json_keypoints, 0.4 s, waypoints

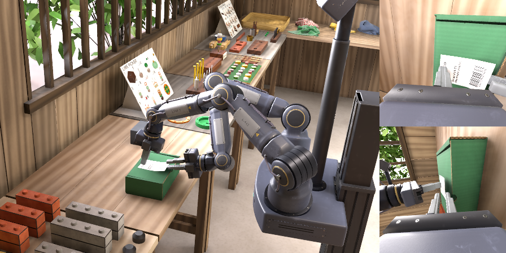R 522 -69 98, 97 -6 -25, -25 1 -97, 14. L 633 -75 91, 24 -1 -97, -97 5 -24, 0. Base. Camera 147 1523 1030, 17 -89 -42, -98 -21 6
{"right": {"points": [405.9, -62.4, 127.8, 526.2, -69.5, 114.8, 517.7, -69.1, 81.7]}, "left": {"points": [605.0, -73.4, 207.4, 623.7, -74.4, 88.5, 643.1, -75.4, 93.2]}, "base": [0.0, 0.0, 0.000]}

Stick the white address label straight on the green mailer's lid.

{"right": {"points": [380.9, -101.0, 163.0, 500.5, -108.0, 144.5, 490.6, -107.6, 111.8]}, "left": {"points": [568.7, -71.0, 218.2, 587.2, -72.1, 99.2, 607.1, -73.1, 104.0]}, "base": [-0.1, 0.0, 0.000]}
